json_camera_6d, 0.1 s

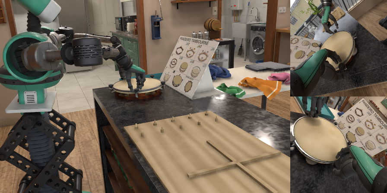R -47 -44 1395, 10 94 32, 65 -31 70, 37, tips 15 21 124, 24 73 126, 7 73 125, -9 40 65, -22 39 59. L -127 -119 1650, 7 96 27, -47 -21 86, 37, tips 16 -21 124, 24 -73 125, 7 -73 125, -10 -40 66, -22 -39 59. Base. Camera 444, -6 -95 -30
{"right": {"position": [-0.047, -0.044, 1.395], "rotation": [-0.755, -0.144, 0.640, 0.649, -0.306, 0.697], "gripper": 0.037, "thumb": [0.015, 0.021, 0.124], "index": [0.024, 0.073, 0.126], "middle": [0.007, 0.073, 0.125], "ring": [-0.009, 0.040, 0.065], "little": [-0.022, 0.039, 0.059]}, "left": {"position": [-0.127, -0.119, 1.650], "rotation": [-0.879, 0.187, -0.439, -0.472, -0.208, 0.857], "gripper": 0.037, "thumb": [0.016, -0.021, 0.124], "index": [0.024, -0.073, 0.125], "middle": [0.007, -0.073, 0.125], "ring": [-0.010, -0.040, 0.066], "little": [-0.022, -0.039, 0.059]}, "base": [0.000, 0.000, 0.000]}

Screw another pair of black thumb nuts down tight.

{"right": {"position": [-0.047, -0.047, 1.394], "rotation": [-0.755, -0.144, 0.640, 0.649, -0.306, 0.697], "gripper": 0.037, "thumb": [0.015, 0.020, 0.124], "index": [0.024, 0.073, 0.126], "middle": [0.007, 0.072, 0.125], "ring": [-0.009, 0.040, 0.065], "little": [-0.021, 0.039, 0.060]}, "left": {"position": [-0.126, -0.125, 1.648], "rotation": [-0.879, 0.187, -0.439, -0.472, -0.208, 0.857], "gripper": 0.038, "thumb": [0.016, -0.020, 0.124], "index": [0.024, -0.073, 0.125], "middle": [0.007, -0.073, 0.125], "ring": [-0.010, -0.040, 0.066], "little": [-0.021, -0.039, 0.059]}, "base": [0.000, 0.000, 0.000]}
